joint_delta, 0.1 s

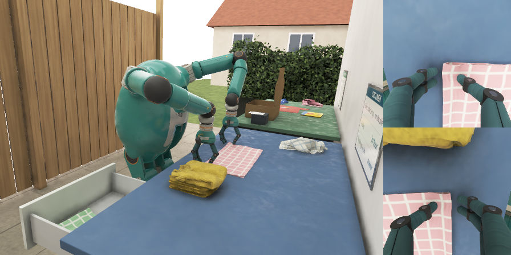R joints 85 62 -89 124 78 -71 -98, 355 -165 847, 1 0 -100, -100 -1 -1, 36, tips 0 -27 145, 12 26 147, -12 26 147. L joints 114 56 -126 125 -96 45 87, 351 180 847, 2 1 -100, 100 0 2, 36, tips 0 27 145, 12 -26 147, -12 -26 147. Torso joints 477. Base. Camera 780 -1163 1290, -43 86 -26, 89 46 4

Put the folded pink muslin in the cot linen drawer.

R506506505509508495502500t500500500i500501500m500500500 L510508503509508507497501t500500500i500499500m500499500 B500500500
